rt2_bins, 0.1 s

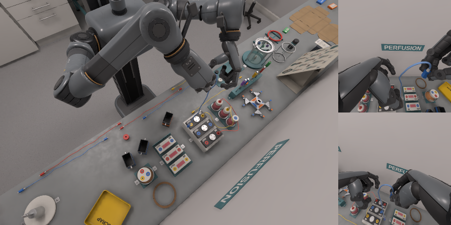R 585 -19 1373, -1 42 -91, 100 -1 -2, 0, tips 15 41 123, 25 60 126, 6 46 121, -14 43 56. L 592 57 1310, 0 -61 -79, -96 -22 16, 25, tips 17 -18 108, 27 -75 109, 6 -43 75, -13 -40 67. Base. Camera 723 -299 1780, -27 29 -92, 63 77 6

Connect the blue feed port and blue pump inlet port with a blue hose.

0 128 128 128 128 128 128 255 128 128 128 128 128 128 128 128 128 128 128 128 127 132 130 128 128 128 188 128 128 128 128 128 128 128 128 128 128 128 128 128 128 128
